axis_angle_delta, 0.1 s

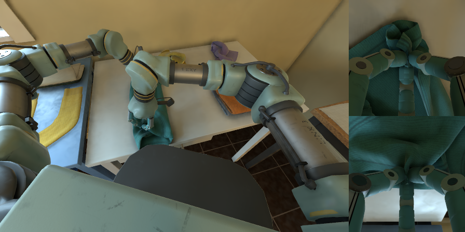R 341 208 835, -10 19 -98, -99 1 10, 3, tips 0 -10 146, 8 5 145, -8 4 145. L 589 260 828, 25 -46 -85, 41 -75 53, 4, tips 0 11 145, 8 -4 145, -9 -5 145. Base. Head 14 54. Camera 96 21 1286, 56 14 -82, 25 -97 0

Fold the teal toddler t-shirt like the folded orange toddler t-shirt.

right position: 0.4 -0.7 -0.1; rotation: -0.90 -0.43 0.01 1.5; gripper: 0.0; thumb: 0.0 0.4 -0.2; index: -0.5 -0.3 -0.3; middle: 0.5 -0.3 -0.3
left position: -0.1 0.2 -0.1; gripper: 0.0; thumb: 0.0 -0.4 -0.1; index: -0.4 0.1 -0.2; middle: 0.6 0.4 -0.3
base: 0.0 0.0 0.0
